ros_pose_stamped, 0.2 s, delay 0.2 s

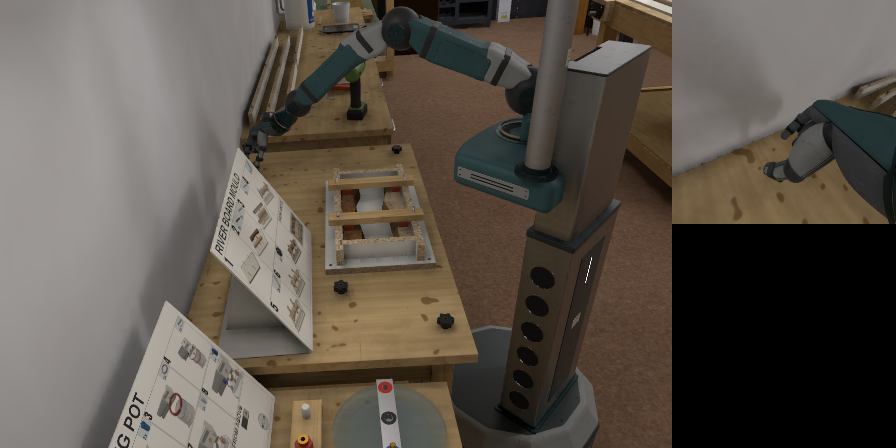R 733 359 55, 6 50 -87, 99 -15 -2, 28, tips 15 17 124, 15 77 125, 6 44 74. Base. Camera -490 1153 732, 62 -57 -54, -70 -71 -7
pose: {position: {x: 0.7329, y: 0.3594, z: 0.0554}, orientation: {x: -0.734, y: -0.628, z: -0.192, w: 0.175}}
gripper: {position: 0.0284}
thumb: {thumb_x: 0.0151, thumb_y: 0.0168, thumb_z: 0.1243}
index: {index_x: 0.0149, index_y: 0.0767, index_z: 0.1249}
middle: {middle_x: 0.0061, middle_y: 0.0438, middle_z: 0.0745}
base: {forward: 0.0000, left: 0.0000, turn_left: 0.000}

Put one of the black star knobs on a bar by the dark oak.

pose: {position: {x: 0.8045, y: 0.2976, z: 0.0381}, orientation: {x: -0.763, y: -0.593, z: -0.202, w: 0.160}}
gripper: {position: 0.0285}
thumb: {thumb_x: 0.0153, thumb_y: 0.0167, thumb_z: 0.1243}
index: {index_x: 0.0148, index_y: 0.0768, index_z: 0.1249}
middle: {middle_x: 0.0060, middle_y: 0.0440, middle_z: 0.0742}
base: {forward: 0.0000, left: 0.0000, turn_left: 0.001}
